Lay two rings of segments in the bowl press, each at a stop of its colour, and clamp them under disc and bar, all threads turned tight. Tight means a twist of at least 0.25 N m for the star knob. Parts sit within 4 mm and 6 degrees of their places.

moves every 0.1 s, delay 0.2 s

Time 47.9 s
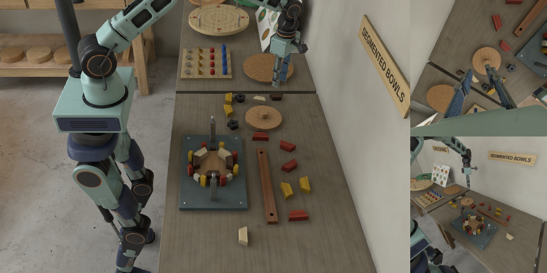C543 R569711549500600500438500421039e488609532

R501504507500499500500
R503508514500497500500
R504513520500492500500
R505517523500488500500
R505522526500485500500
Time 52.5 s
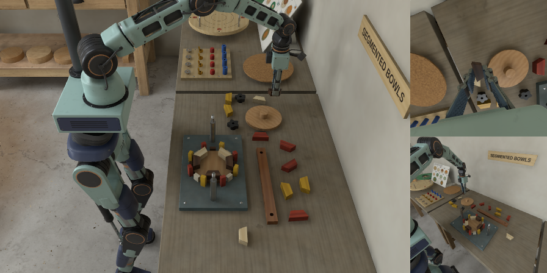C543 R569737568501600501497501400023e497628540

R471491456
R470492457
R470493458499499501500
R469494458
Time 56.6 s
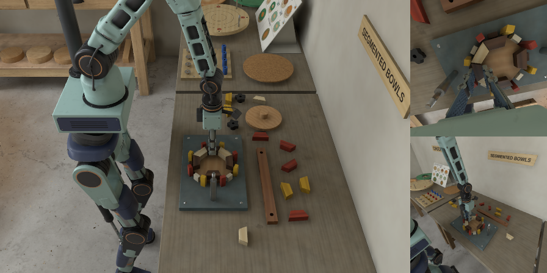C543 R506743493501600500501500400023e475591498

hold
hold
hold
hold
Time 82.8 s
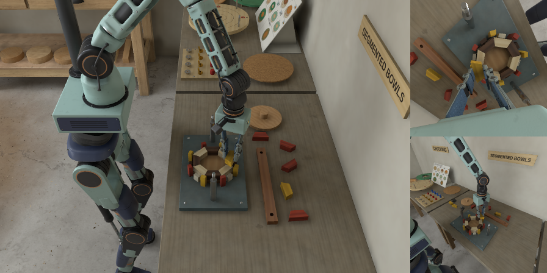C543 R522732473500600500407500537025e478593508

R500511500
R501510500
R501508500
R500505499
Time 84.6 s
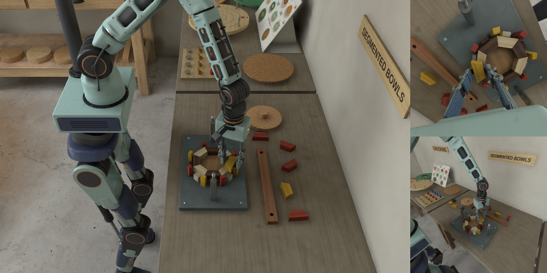C543 R522739473500600500407500537041e483597506

hold
hold
R499500500
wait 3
R500492500
R502484500
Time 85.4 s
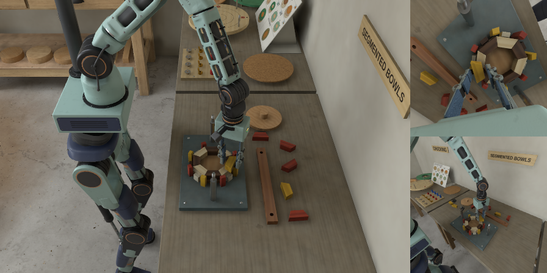C543 R522739473500600500407500537041e482597506

R510481496500497500500
R521484492500494500500
R535491486500489500500
R545497482500485500500
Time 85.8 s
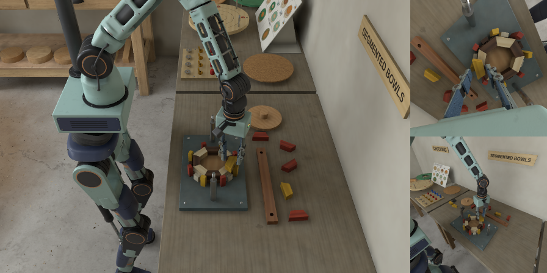C543 R523733472500600500406500535041e480595507

R550502480500483500500
R552505480500482500500
R551508480500482500500
R550511480500482499500
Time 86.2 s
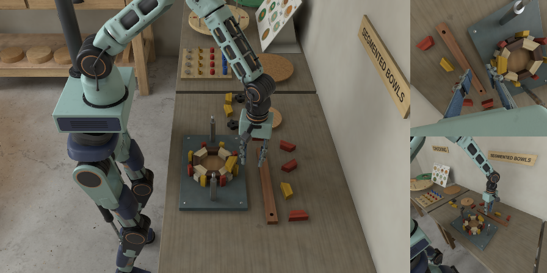C543 R542731465500600500401500516041e487602503

R544515483500485498500
R535517486499489498500
R521519492499493499500
R509519497
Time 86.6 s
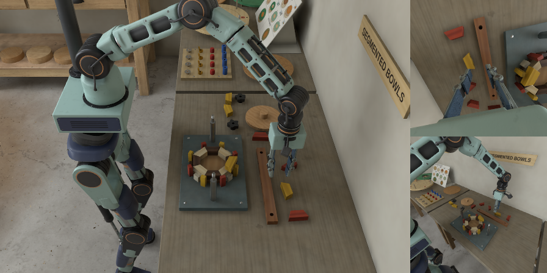C543 R562736458499600500400499490041e498619494

R503513500
R501507500
R500503500
R500502500
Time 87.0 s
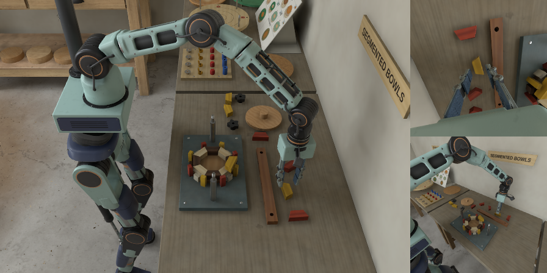C543 R568743456499600500401499484041e502629492

hold
hold
hold
R501506500
R502512500
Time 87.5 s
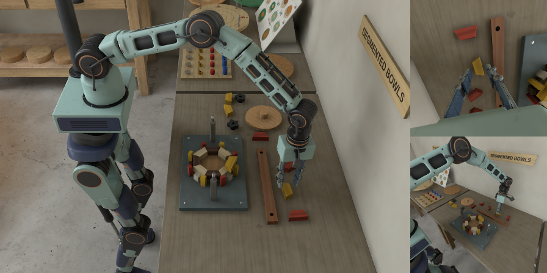C543 R568744456500600499401500484041e502629492

R502517500
R501517499
R500514500
R501507500
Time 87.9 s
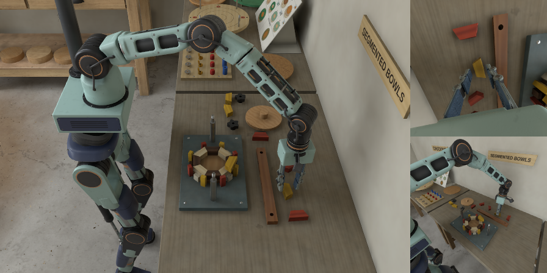C543 R569751455500600500401500484041e503634491

R500503500
hold
hold
R500499500500500500473
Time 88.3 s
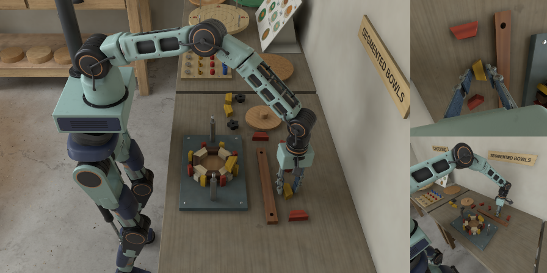C543 R569753456500600499401500484041e504635491

R500500500
hold
hold
hold
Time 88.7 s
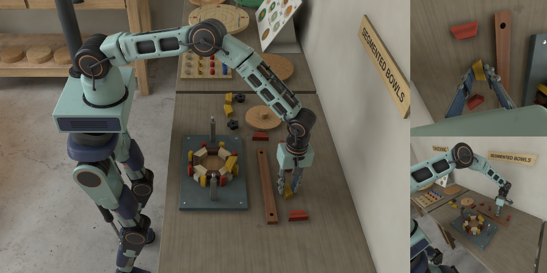C543 R569753455500600499401500484027e504635491

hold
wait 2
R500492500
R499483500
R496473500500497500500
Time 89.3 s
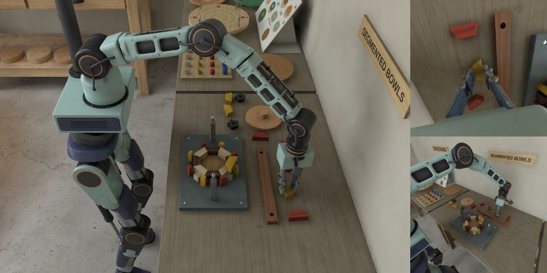C543 R569753455500600499401500484025e504635491

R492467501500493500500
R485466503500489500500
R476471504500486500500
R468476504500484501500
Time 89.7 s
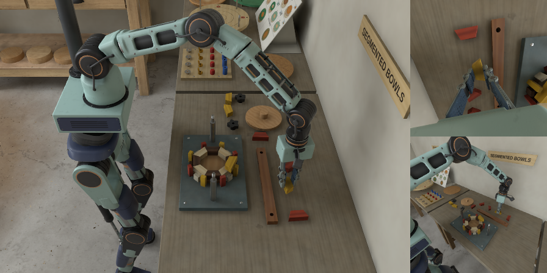C543 R567742455501600499402500479025e501626492

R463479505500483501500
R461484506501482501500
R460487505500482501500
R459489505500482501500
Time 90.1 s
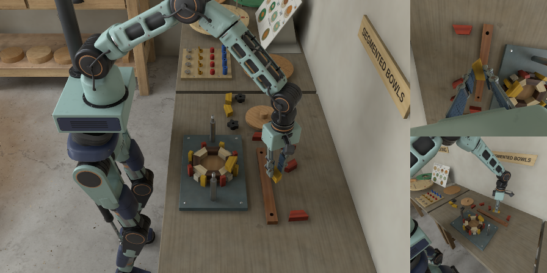C543 R554731457501600499410501457026e491609493

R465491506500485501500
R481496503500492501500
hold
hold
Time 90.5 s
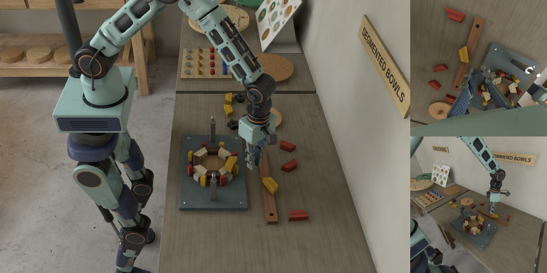C543 R537726459501600500424501435014e480596493

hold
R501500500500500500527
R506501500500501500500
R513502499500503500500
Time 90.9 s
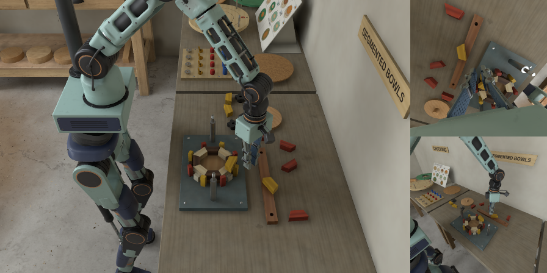C543 R536726460500600500425500434014e480596493

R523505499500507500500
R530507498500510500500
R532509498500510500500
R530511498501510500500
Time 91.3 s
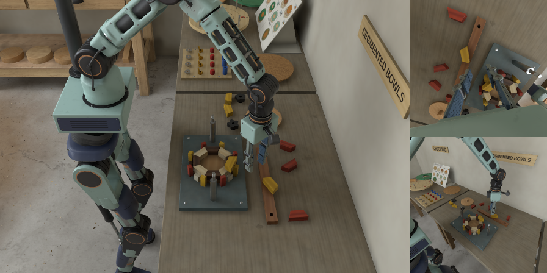C543 R542727459500600500422500438041e483599493

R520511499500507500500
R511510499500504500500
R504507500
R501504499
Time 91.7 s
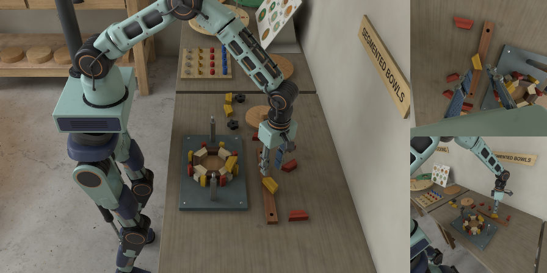C543 R554731459499600500414499449041e492609493

R500502500
hold
hold
hold
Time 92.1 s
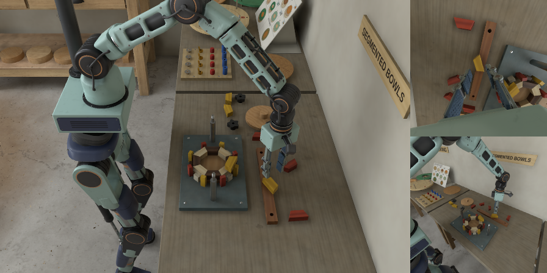C543 R555733459499600500413500450041e493611492

hold
R500506500
R500514499
R501522499
R501526499500499499500
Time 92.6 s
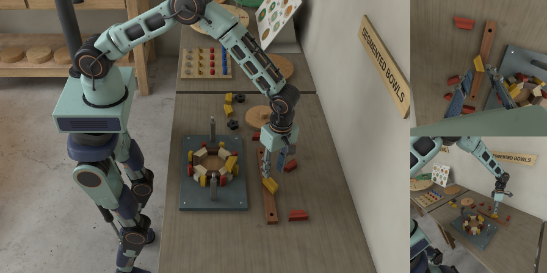C543 R555735459500600500413500450041e493612492

R500525500
R500519500
R501512500
R500506500
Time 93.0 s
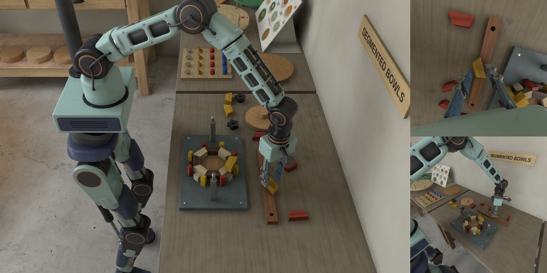C543 R555745458500600500414500450041e496617491

R500502500
hold
R500500500500500500473
hold
hold
